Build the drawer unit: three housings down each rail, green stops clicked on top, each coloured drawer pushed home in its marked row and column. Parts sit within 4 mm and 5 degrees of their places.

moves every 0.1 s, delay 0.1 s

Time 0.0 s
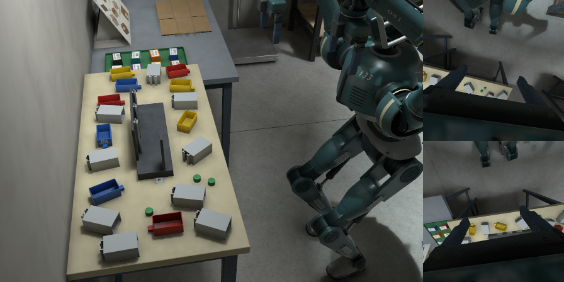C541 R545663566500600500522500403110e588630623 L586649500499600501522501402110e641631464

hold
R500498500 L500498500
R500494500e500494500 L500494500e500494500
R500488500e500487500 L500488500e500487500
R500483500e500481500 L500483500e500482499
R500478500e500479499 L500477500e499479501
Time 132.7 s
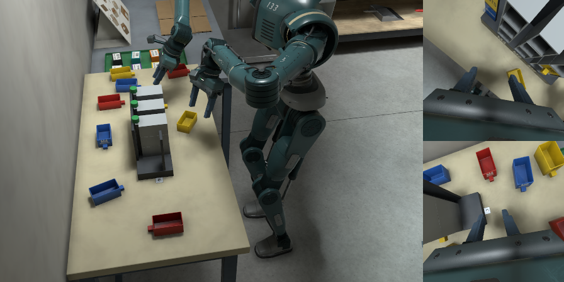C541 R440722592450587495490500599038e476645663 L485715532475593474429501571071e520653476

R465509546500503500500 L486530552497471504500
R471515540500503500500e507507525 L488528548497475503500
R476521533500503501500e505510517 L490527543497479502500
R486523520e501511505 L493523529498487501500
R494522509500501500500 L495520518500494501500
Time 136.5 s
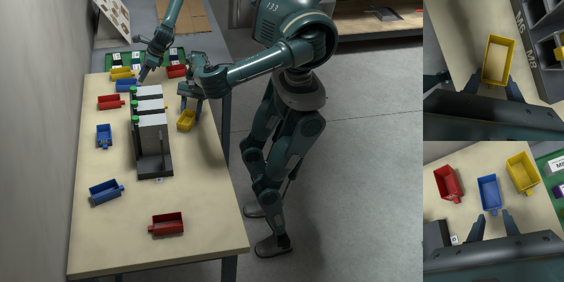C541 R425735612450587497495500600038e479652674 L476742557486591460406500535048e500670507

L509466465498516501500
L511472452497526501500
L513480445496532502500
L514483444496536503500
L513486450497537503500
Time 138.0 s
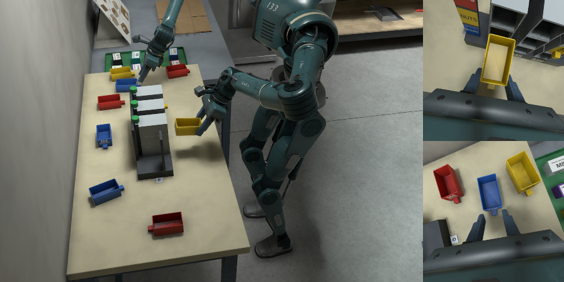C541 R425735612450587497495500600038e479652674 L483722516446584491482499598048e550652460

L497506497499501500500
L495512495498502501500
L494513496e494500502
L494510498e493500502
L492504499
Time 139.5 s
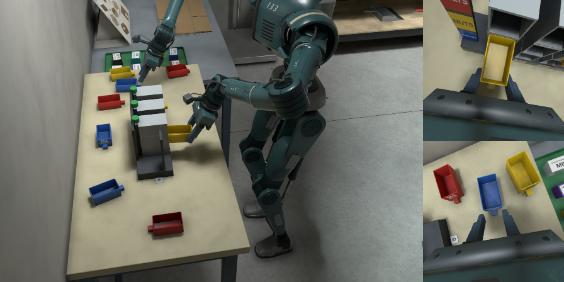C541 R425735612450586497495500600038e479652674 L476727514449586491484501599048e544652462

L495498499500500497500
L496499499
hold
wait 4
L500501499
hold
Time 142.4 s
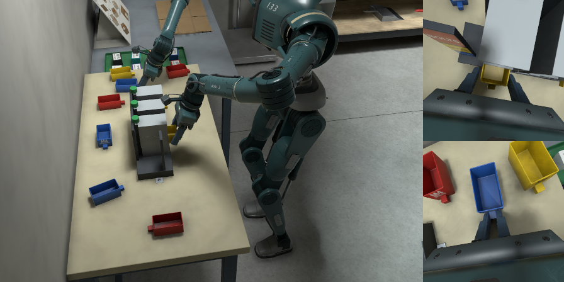C541 R423746611450587497495500600015e478660671 L464726511458590493485500599061e536649466

L509499502
L515500502
L517500503e509500496
L514500503500499501500e507499497
L508500502e504498498
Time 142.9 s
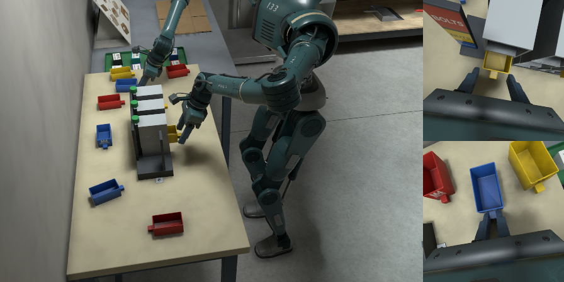C541 R423746611450586497495500600015e478660671 L471726513456590493483500599061e540649464

L504500501e502499499
L501500500
hold
L500500500501500500461
hold
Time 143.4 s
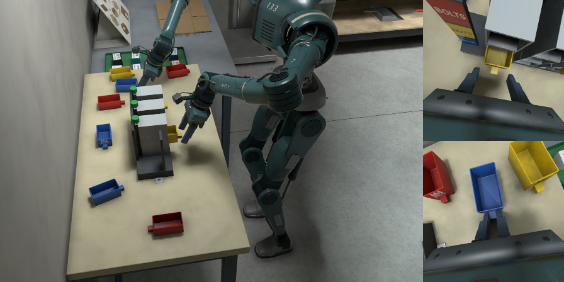C541 R423746611450587497495500600015e478660671 L472726513456590493483499599052e541649463

hold
hold
hold
hold
L499500500
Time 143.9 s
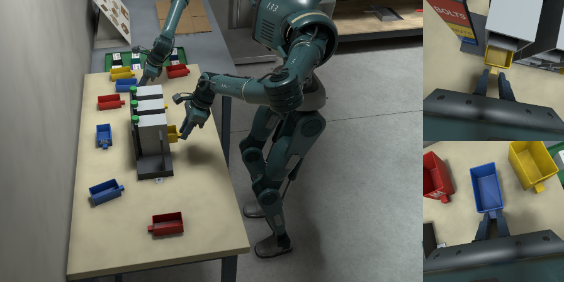C541 R423746611450587497495500600015e478660671 L472726513456590493483499599022e541649463

L495500499
L491500498
L485500497
L482500497
L482500497
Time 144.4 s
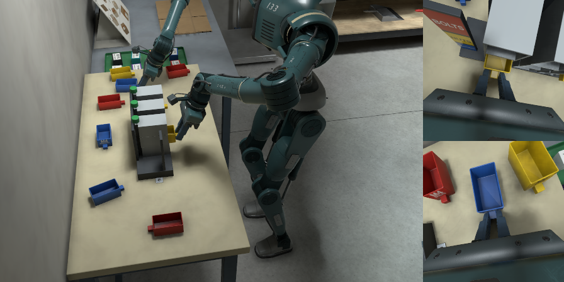C541 R423746611450587497495500600015e478660671 L466726512456590493483499599022e538648465

L486500498
L491500498
L495500499499500500500
hold
L500500500500500500500
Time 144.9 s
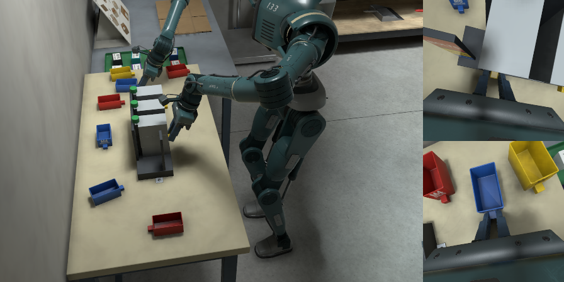C541 R423746611450587497495500600015e478660671 L462726511456590493483500599022e535648466

hold
hold
R500495500 L502499500
R502489500 L505498501
R510478497e501483506 L515495503
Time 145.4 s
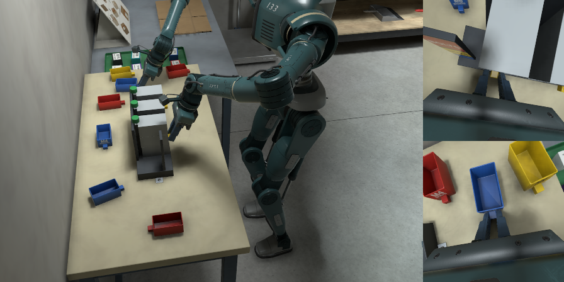C541 R424743611450587497495500600015e478659672 L463725511456590493483499599022e536648466

R522470494 L523490505500500500540
R538473489500499501500 L526477504500499500540
R552482485500498502500 L521463502500499500540
R557490484500498502500e499496497 L503457493500497500539e513483498
R558493484500498502500e497498490 L482457483500496499500e505486500
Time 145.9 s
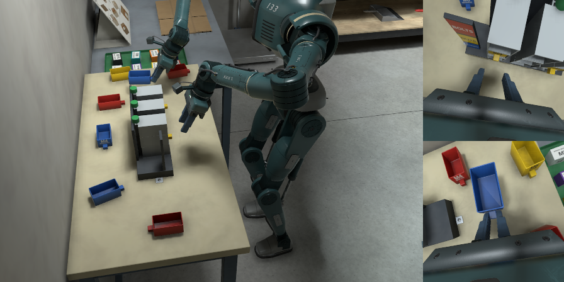C541 R448732604447585496492500600015e479652674 L471709511456590491480500598054e545644462

R559496483500498502500e494502483 L467464473500495499500e496486504
R559497481500498502500e493507475 L460474466500494499500e490488506
R557496478500499502500e491510466 L456479463500494500500
R555496475500498502500e492513457 L455483463499494500500
R551495468500498502500e494514446 L454487462499494500500
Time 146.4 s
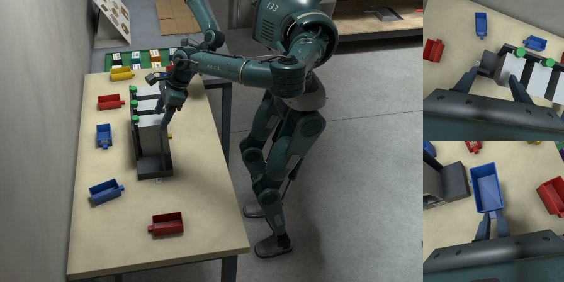C541 R478730592444582494489500599015e475656659 L449696493459590487470500595071e540638466

R544494462500498502500e498514440 L454492462500494500500
R529493453500498502500e503510440 L455500461500493500500
R513492445500498503500e506505445 L456510462499493500500
R499493445499498503500e508502456 L460525467499494500500
R491494452499498502500e508501468 L467539472499494500500
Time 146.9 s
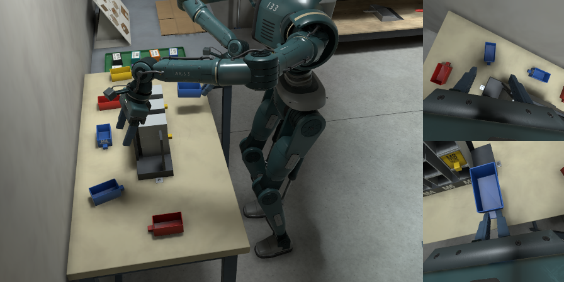C541 R487726566440579492486499599015e476660629 L426701474462591483459499591071e523641475

R488496463499498502500e506497478 L476550479499494500500
R488499476e504498487 L486555487499494500500
R490500488499499501500 L493554493499495501500
R494501496 L497550497499496501500
R497501500500499501500 L499539499
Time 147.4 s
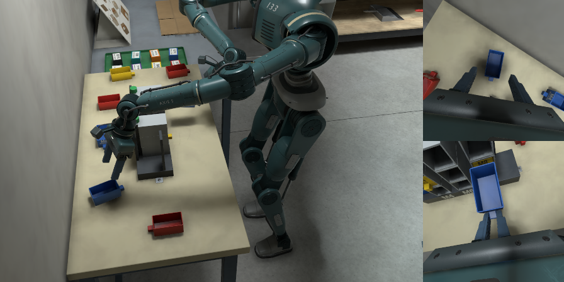C541 R483726557439579490484500599015e478660623 L420726468463591479451500587071e513657484

L500528500500499500500
L501516500
L501508500
L500502500
L500501500
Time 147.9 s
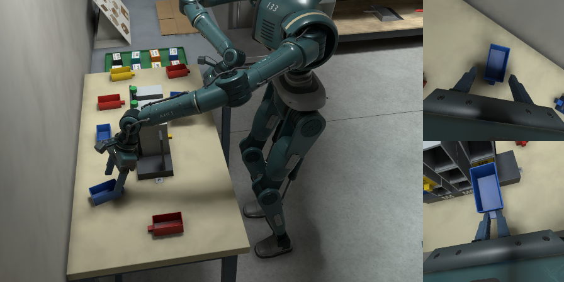C541 R483726557438578490483499599015e478660623 L420734468463591479450500587071e512661485

hold
hold
R499511500500500499500
R498522499
R498528499500500499500
R498527499
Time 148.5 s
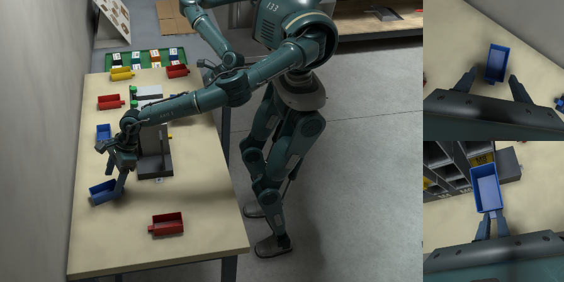C541 R482733557439579490483499599015e479664622 L420734468463591479450500587071e512662485

R497522500
R494515499
R492506498
R491501498
R491498499
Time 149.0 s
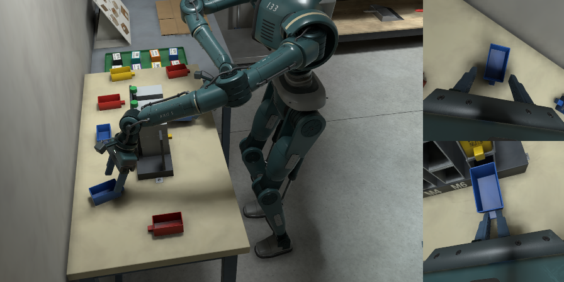C541 R479740556440579490483500599015e479668623 L420734468463591479450500587071e512662485

R492498499
R494500499
R496502499
R498502500500500498500
R499501500500500497500
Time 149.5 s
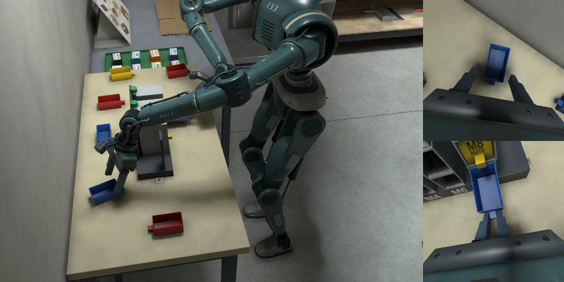C541 R476740556440579490483500599015e479667624 L420734468463591479450500587071e512662485

R498500500500500497500
R498499499500500497500
R496498499501500497500
R495498499501500497500
R496498500
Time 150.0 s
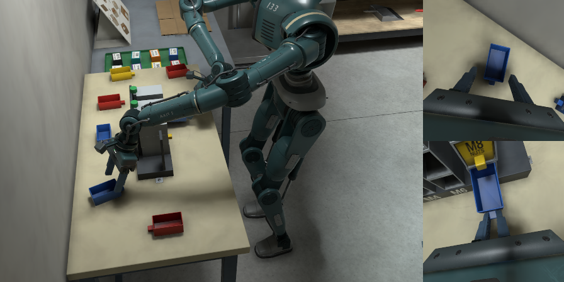C541 R474740556444582491483500599015e478667625 L420734468463591479450500587071e512662485

hold
hold
R500500499
hold
R497498499500500498500
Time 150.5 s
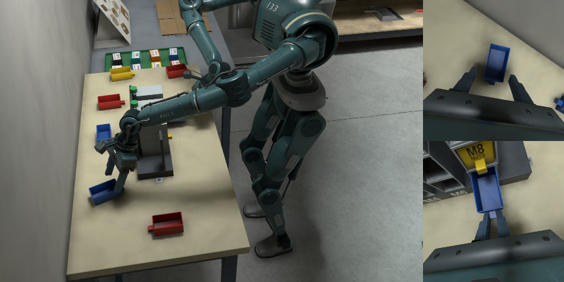C541 R474739555445583491483500599015e478666625 L420734468463591479450500587071e512662485

R492496499500500496500
R483496498501500495500 L499504502
R477497496501500496500e498493504 L498509503
R472498495 L498514503
R471499494 L499516502
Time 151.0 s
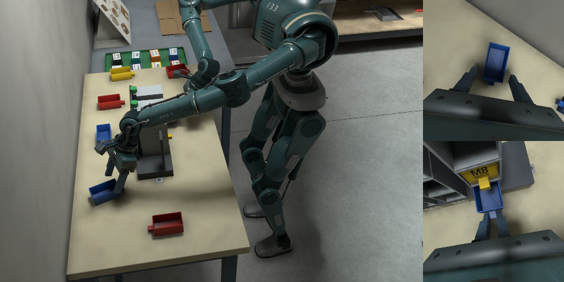C541 R464738554451587492483500599015e477664627 L420738469464591479450500587071e510664487

R475500495 L500517501
R481499496 L500516501
R488499498 L500511501
R493500499 L500507500
R497500499
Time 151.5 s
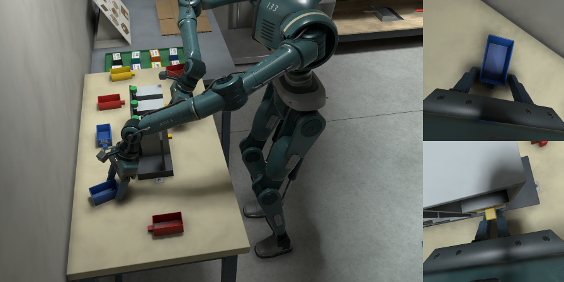C541 R455738552451587492483500599015e477664627 L420745470463591479450500587071e509668490

L500501500
hold
R498500500500500500516 L500501500500500500470
hold
hold
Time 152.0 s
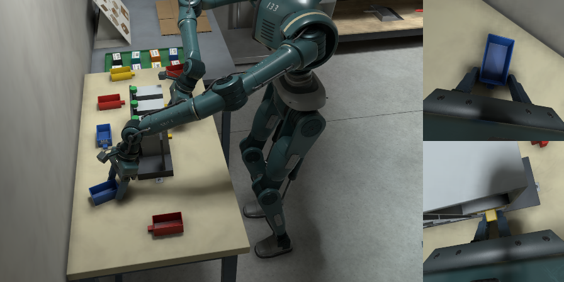C541 R455738552451587492484500599030e477665627 L420745470463591479450500587052e509669490

hold
hold
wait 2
L500500499500500500490
hold
hold
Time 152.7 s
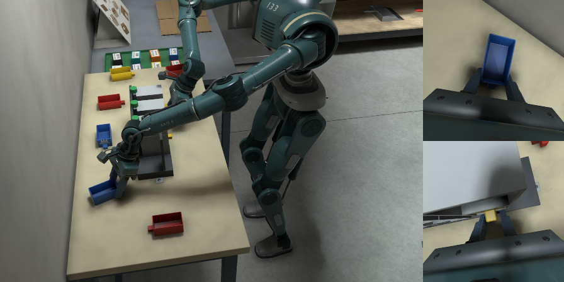C541 R455738552451587492483500599030e477665627 L420745469463591479450500587048e510669490

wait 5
L499500501
hold
hold
hold
R501499501 L500495500
R505498501 L500488500
R515495503 L500472500e502478491
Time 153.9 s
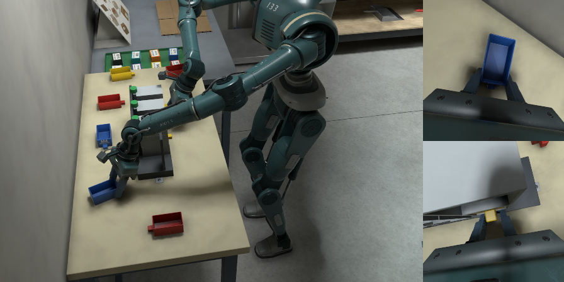C541 R455737552451587492484500599029e477664627 L419743470463591479450500587048e510667489

R525492507500500500509 L500456500500501500500
R529490522 L503444503500502500500
R523492539500499499500 L506441507500503501500
R515495552500498498500e492488546 L511443513499504501500
R510496559501498497500e494486555 L517444519499504501500
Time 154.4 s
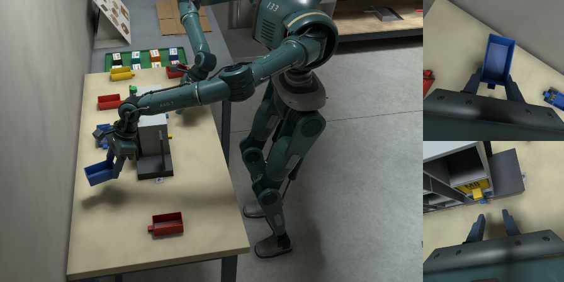C541 R467734564452587491482500598038e475660640 L421718472461590480453500588048e517649480

R507497561501497497500e499489559 L525453526500504501500
R506498562501497497500e504488561 L531461532500504502500
R505498562501497497500 L536472538500504502500e528479484
R505498562502497497500 L540480543500504501500e525484487
R505498562502496497500 L542489545500504501500e521489490
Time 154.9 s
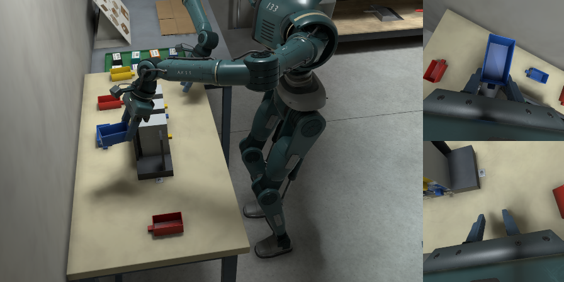C541 R470732596456589489477500597038e478653673 L437696488457588482460500592048e531637470

R504499562501496497500 L542496545500504501500
R504499562501497497500 L542500545500505501500
R504499559501497497500e550502563 L542501546500505501500
R504500555501497497500e555507555 L542503545500504501500
R503503550501498498500e554511546 L543505546500504501500
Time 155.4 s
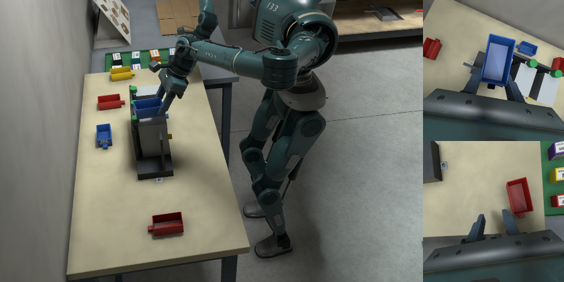C541 R473731631463592488470501595038e502653707 L462694514452587485469500595048e538635467

R502507537501499499500e540509529 L542509545500504501500
R501510523 L541516543500505501500
R500508511501500499500 L535529537500505501500
R500506503 L526540528500504501500e473513512
L514547516500504501500e476520510
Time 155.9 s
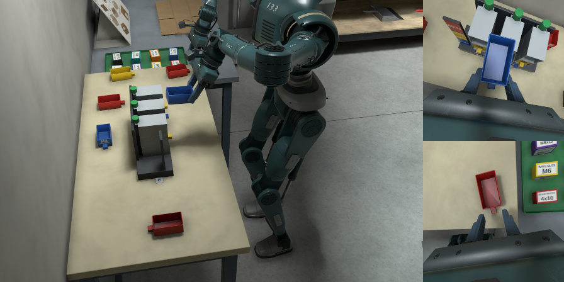C541 R474735643464593488469500595038e514655715 L480704533449585487476500597048e529637472

L504548506500505501500e485526504
L496538500501504501500e493522501
L493526499500503501500
L494512499500502501500
L496504500
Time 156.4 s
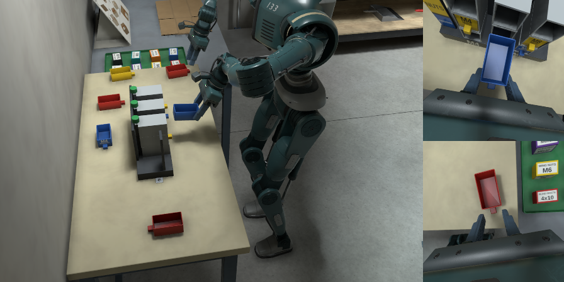C541 R474735642465593488469500595038e513655715 L480723536447584491482499598048e524646474

hold
L499500500
hold
hold
L500511499499501501500
L500523499499502502500
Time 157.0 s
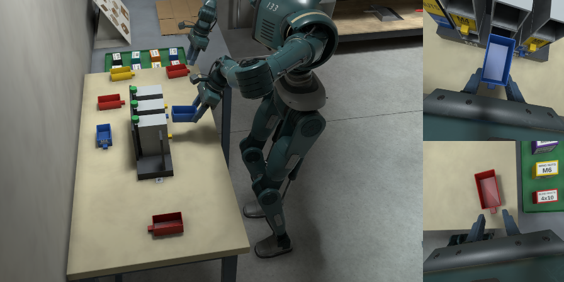C541 R474735642465593488469500595038e513655715 L480725535446584491483500599048e523647474

L499529500e497527501
L498528500e500527499
L497522499
L495514499
L492506498
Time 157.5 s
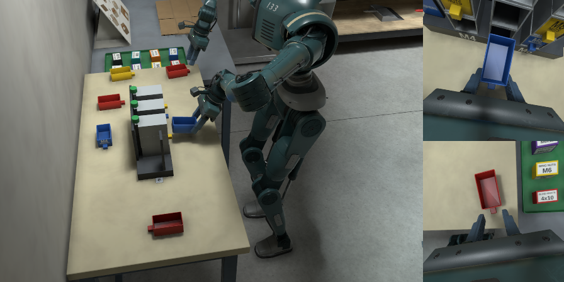C541 R474735642464593488469500595038e513655715 L478738535445583491484500599048e522658475

L490500498
L490498498
L492499499
L494500499
L496501500
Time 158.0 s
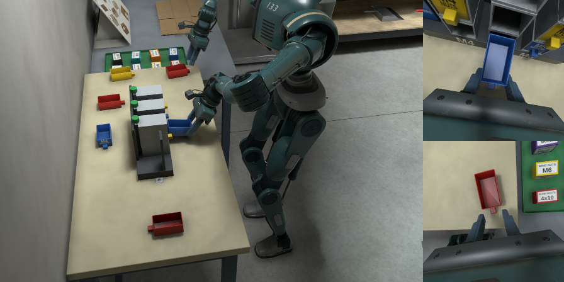C541 R474735642465593488469500595038e513655715 L474738534445583491484500599048e521657475

L498502500500500498500
L499502500501500497500
L499501500501500497500
L498500499500500497500
L496499499500500497500
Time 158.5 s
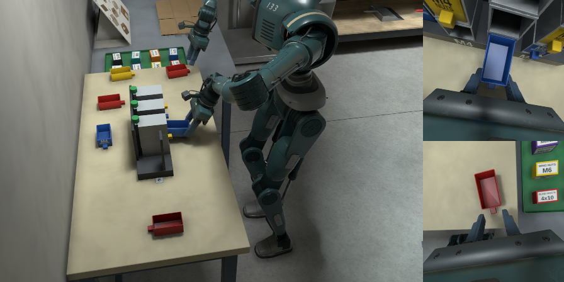C541 R474735642464593488469500595038e513655715 L473739534448585492484500599048e521656476

L495499498501500497500
L496499499
hold
hold
hold
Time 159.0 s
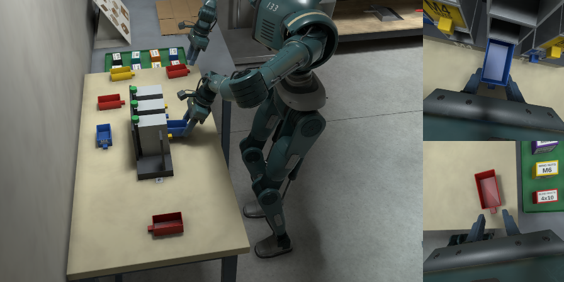C541 R474735642465593488469500595038e513655715 L471738534450586492484499599048e521655476

R501504500 L497499499500500497500
R501509499 L492498498500500495500
R501515498 L485498497501500495500
R500518498500501500500e495511497 L481498496501500496500
R498518499e496513497 L481500496
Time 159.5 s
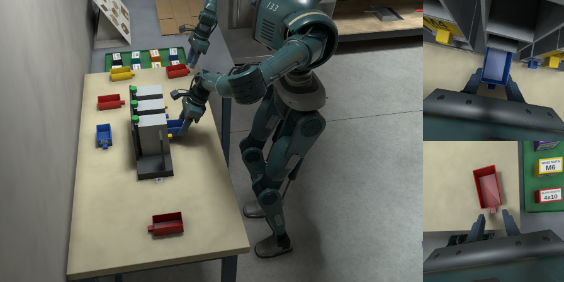C541 R475742642464593489470500595038e511658714 L465737533457590494484499599048e519652477

R496517499 L484500497
R495512498 L490501498
R496508498 L494501498
hold
R499501500
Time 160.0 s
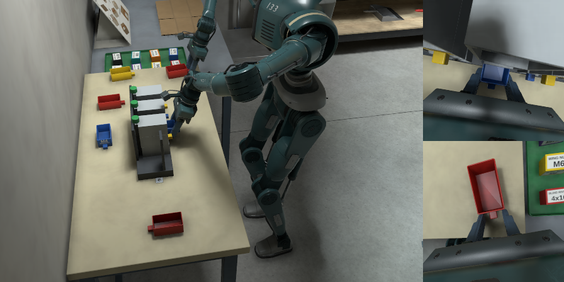C541 R473746641464593489470500595038e509661712 L461737532457590494484499599048e518652478

R500500500500500500469 L500501500500500500513
hold
R500500500
hold
hold
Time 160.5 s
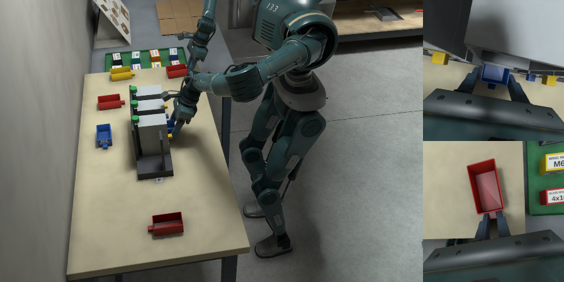C541 R473747641464593489470500595015e509661712 L461737532457590494484499599061e518652478

hold
L501500500
L504500501
L508499501500499500500
L514499502
L517499503
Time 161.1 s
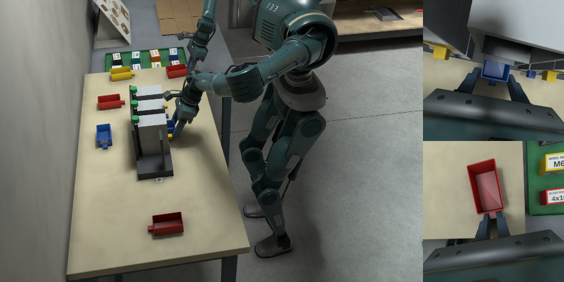C541 R473747641464593489470500595015e509661712 L464737533456590493483499599061e519652477

L514500502
L508500502
L504500501
hold
hold
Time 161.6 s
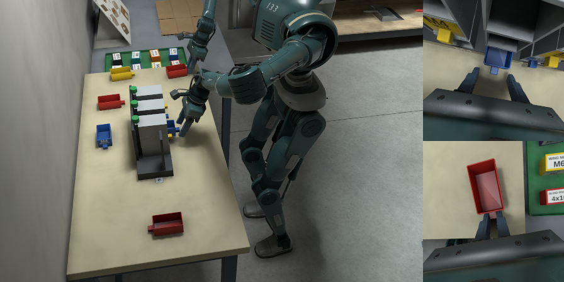C541 R473746641464593489470500595015e509661712 L468737533457590493483499599061e520653477

L499500500500499500461
hold
L500500500
hold
hold
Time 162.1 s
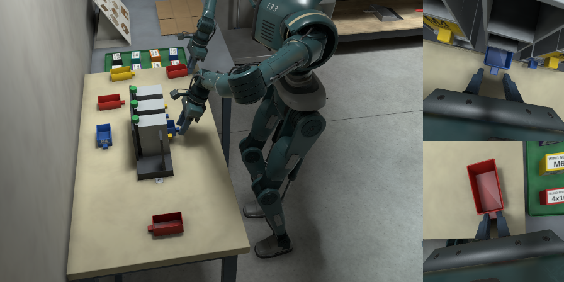C541 R473746641464593489470500595015e509661712 L468737533457590493482499598030e520653477

hold
hold
hold
L499500500
L496500499
L491500498
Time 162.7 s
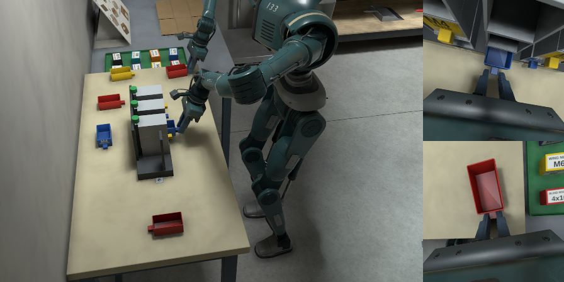C541 R473746641464593489470500595015e509661712 L468737533457590493482499598022e520653477

L485500498
L481500497
L483500497
L486500497
L491500498
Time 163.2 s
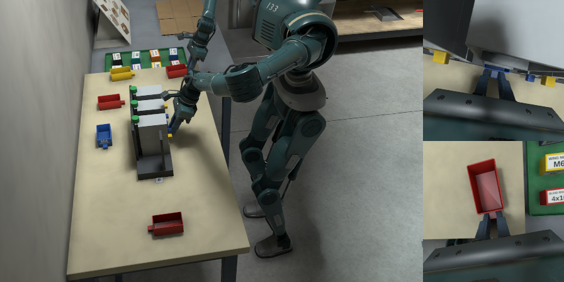C541 R473746641464593489470500595015e509661712 L459737532457590493482499598022e517652479

L495500499e498498502
Le499498501
L499500500
hold
hold
R500495500 L501499500
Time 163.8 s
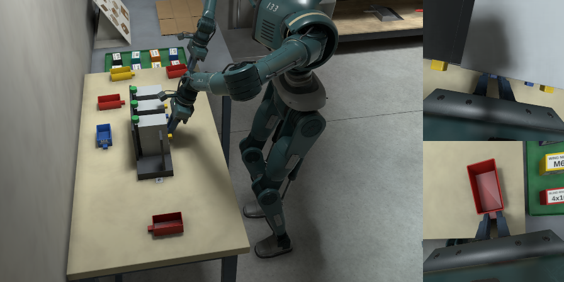C541 R473746641464593489470500595015e509661712 L458737532457590493483499598022e517652479

R500488498 L505498500
R501476490 L515496502
R503468478500500501500 L525492502
R506469461500501502500 L531485491
R508475448499502502500e455497462 L533479476500500499500
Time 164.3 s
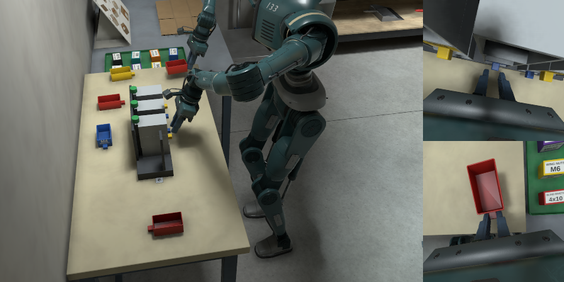C541 R474734632463592489470500595015e503659708 L468733531456590493483499598022e522650475

R509480441499503502500e448498446 L530475462501500497500
R509483440499503502500 L527473455501500496500e562495467
R509486439499503503500 L525473451501500496500
R509487439499502503500 L525473450500500495500
R509487439499502503500e474503429 L523473450500500495500
